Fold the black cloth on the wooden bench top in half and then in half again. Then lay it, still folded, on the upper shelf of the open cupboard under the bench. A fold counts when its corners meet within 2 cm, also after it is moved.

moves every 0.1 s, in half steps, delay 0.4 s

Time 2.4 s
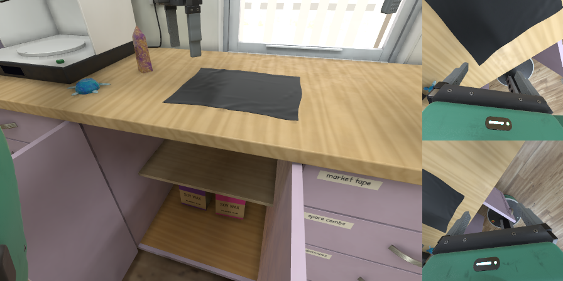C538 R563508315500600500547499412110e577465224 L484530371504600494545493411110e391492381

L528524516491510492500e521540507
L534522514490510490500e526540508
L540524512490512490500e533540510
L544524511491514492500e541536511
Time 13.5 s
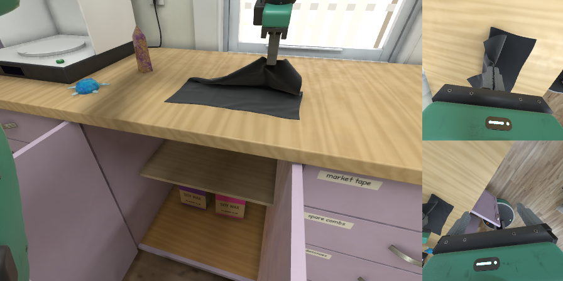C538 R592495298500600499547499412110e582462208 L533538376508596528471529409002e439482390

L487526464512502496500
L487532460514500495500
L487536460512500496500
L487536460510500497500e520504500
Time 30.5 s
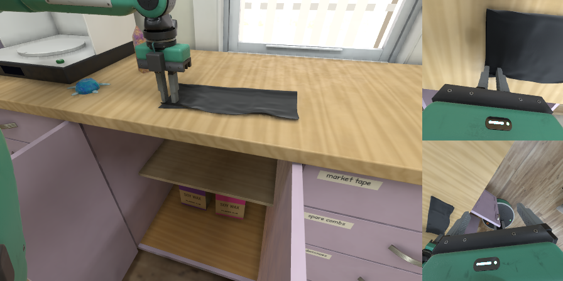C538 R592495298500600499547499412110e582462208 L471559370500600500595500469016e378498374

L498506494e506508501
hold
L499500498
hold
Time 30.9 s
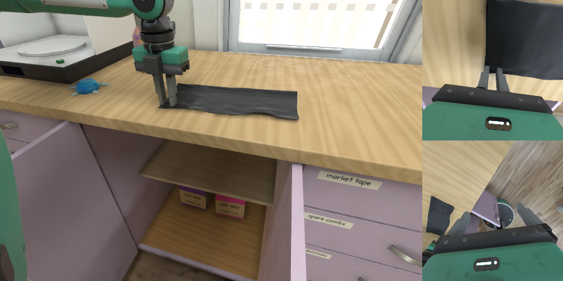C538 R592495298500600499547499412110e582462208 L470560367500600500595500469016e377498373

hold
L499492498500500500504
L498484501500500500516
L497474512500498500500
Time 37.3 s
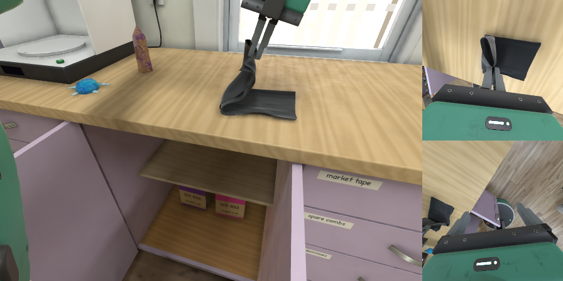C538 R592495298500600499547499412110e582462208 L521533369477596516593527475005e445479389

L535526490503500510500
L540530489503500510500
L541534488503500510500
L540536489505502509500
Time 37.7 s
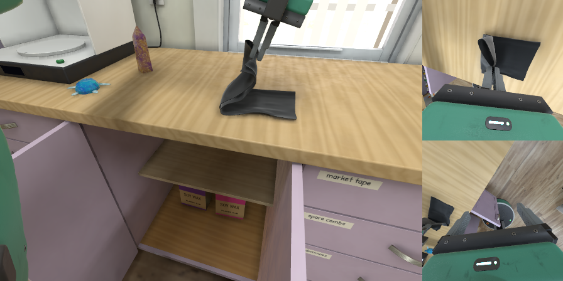C538 R592495298500600499547499412110e582462208 L524535369474595516592529475005e449479388

L535538490503502508500
L533538490502500506500
L528538491502500506500
L527536492502502506500e543512484
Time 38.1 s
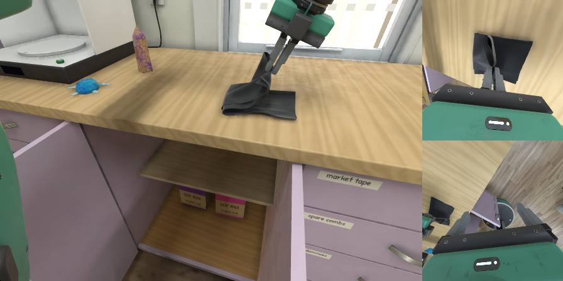C538 R592495298500600499547499412110e582462208 L533542367466592518589537475005e462481386

L522532493e539510485
L518528494502500503500
L511520494
L505514496501500502500
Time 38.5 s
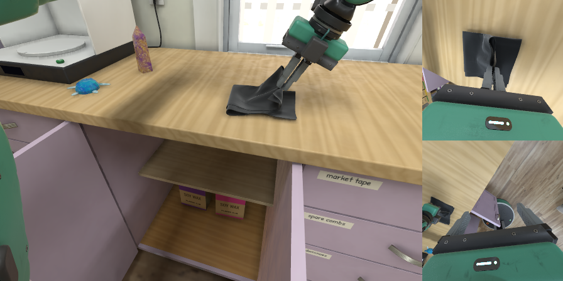C538 R592495298500600499547499412110e582462208 L539551365462590519587542475005e472485383

hold
hold
hold
hold
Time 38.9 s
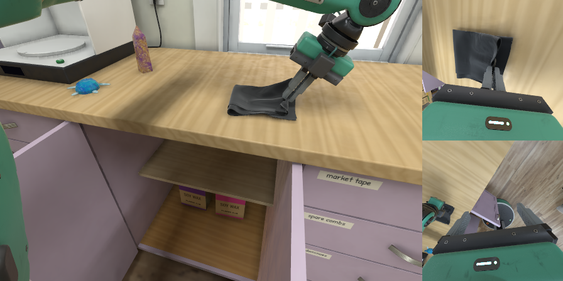C538 R592495298500600499547499412110e582462208 L542556365460590520587544476005e477487381

L498498494
L498498491500500500515
L498498491
hold
hold
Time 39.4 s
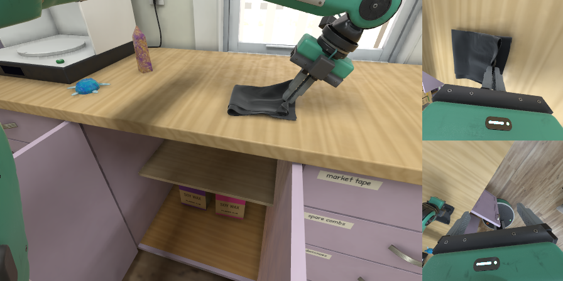C538 R592495298500600499547499412110e582462208 L542556364460590520587544476005e477487381

L499496498
L504484495
L509470493498500497516
L514458489493498488500
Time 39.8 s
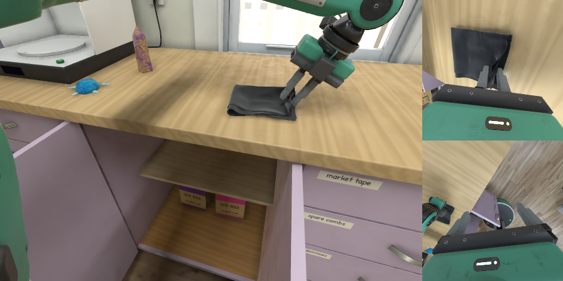C538 R592495298500600499547499412110e582462208 L542556364460590520587544476020e477487381

L514454489490496480525
L509460493489498476500
L504472495488498474500
L500480497485498474500
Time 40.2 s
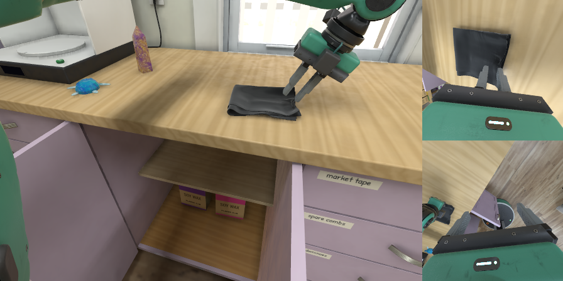C538 R592495298500600499547499412110e582462208 L544551363464591518588540475036e476485381

L499486498486498475500
L499490498491500482500e467498510
L499494496493500488500e479498506
hold
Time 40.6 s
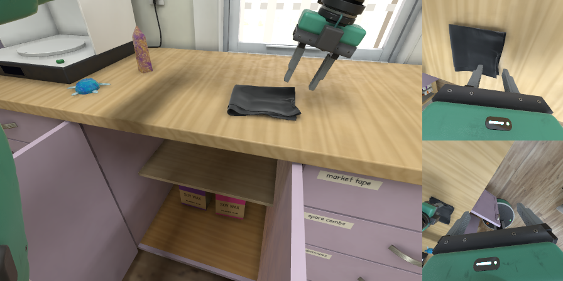C538 R592495298500600499547499412110e582462208 L546545362481598508594520474046e466484385

hold
L499498498
hold
hold
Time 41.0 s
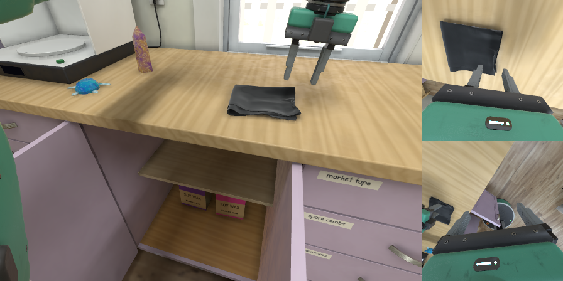C538 R592495298500600499547499412110e582462208 L546544362491600502596509473046e460484387

hold
L499514496500500500489
L499532493500500500478
L499544493
L499546493
L501542494
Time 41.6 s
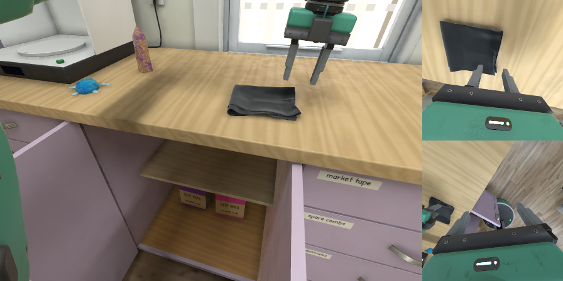C538 R592495298500600499547499412110e582462208 L546544362491600502596509473046e460485387

L499534496
L499524496
L500512497
L499504498
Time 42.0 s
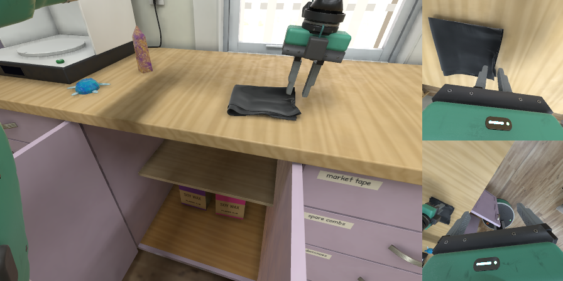C538 R592495298500600499547499412110e582462208 L546554361491600502596509473024e462489387

hold
hold
L499498496500500500476
hold
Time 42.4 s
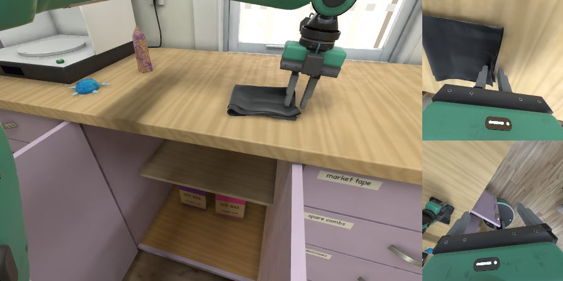C538 R592495298500600499547499412110e582462208 L546559361491600502596509473024e462491387

hold
hold
hold
hold
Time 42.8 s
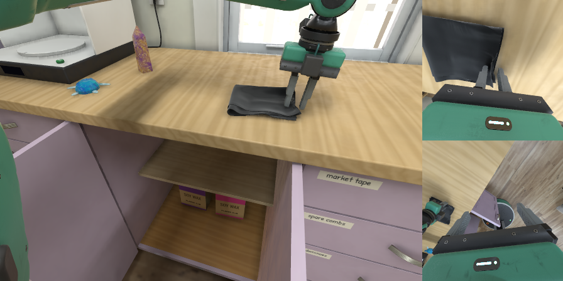C538 R592495298500600499547499412110e582462208 L546559361491600502596509473004e462491387

L498490497
L495484496
L492476496502502499500
L489474496500504500500
L485482494500506500500
L482496493500506500500
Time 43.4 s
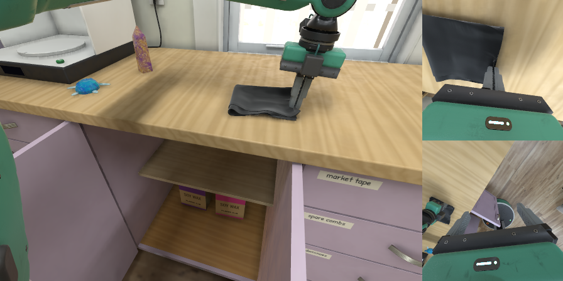C538 R592495298500600499547499412110e582462208 L546558361491600502596509473002e461491387

L489510496500504500500e500500500
L499518496
L504516495500502500500
L502512496
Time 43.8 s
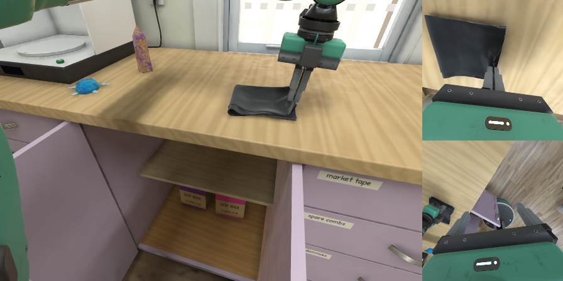C538 R592495298500600499547499412110e582462208 L543554360492600503595509470002e459490388

L500506497
hold
hold
hold
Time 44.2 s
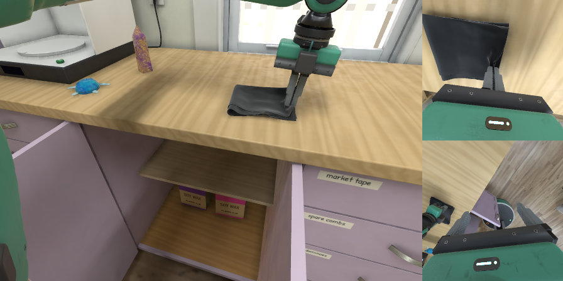C538 R592495298500600499547499412110e582462208 L543558360492600502594509468002e459490387

L496484498503500500500
L492468499504500502500
L481450502505500504500
L472436504505500504500
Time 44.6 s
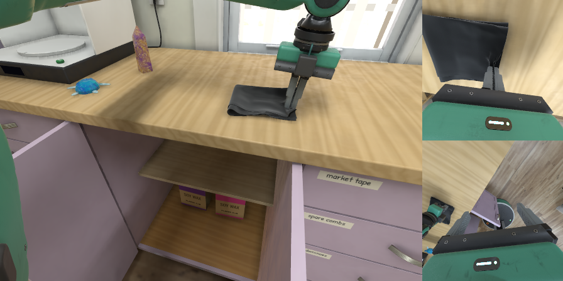C538 R592495298500600499547499412110e582462208 L543559360492600502594509468002e459491387

L465428507506500505500e477468503
L459426509506500505500e476464501
L453428508505498504500
L446434509505498504500
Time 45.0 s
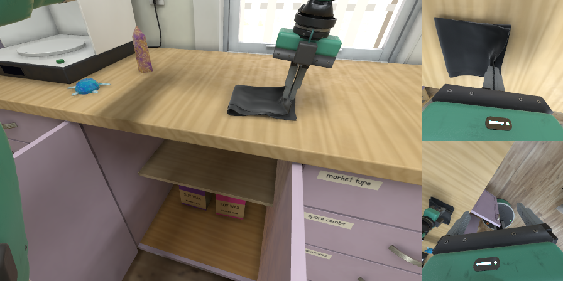C538 R592495298500600499547499412110e582462208 L539549360490599506594511468002e457487388

L440442511505498504500
L439446512505498504500
L437454513504498502500
L437464513504500502500
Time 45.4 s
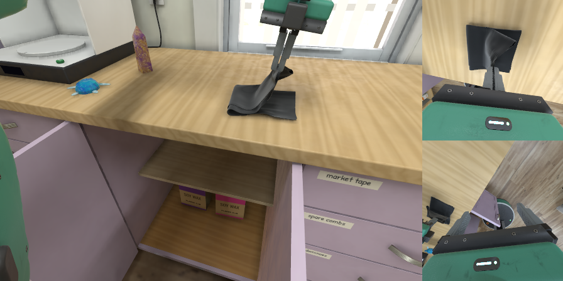C538 R592495298500600499547499412110e582462208 L529534363488599510594515470002e448481389

L447486510504500505500
L465508507502500506500
L499526498503500510500
L528534491505502514500
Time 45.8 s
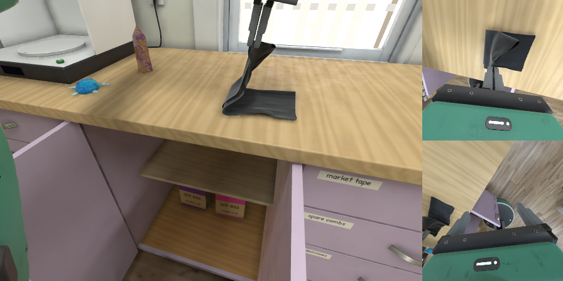C538 R592495298500600499547499412110e582462208 L516524366486598513594517471002e435479390

L546536487505502514500e575492495
L549536485504502512500
L547536486503504510500
L547538486505504509500
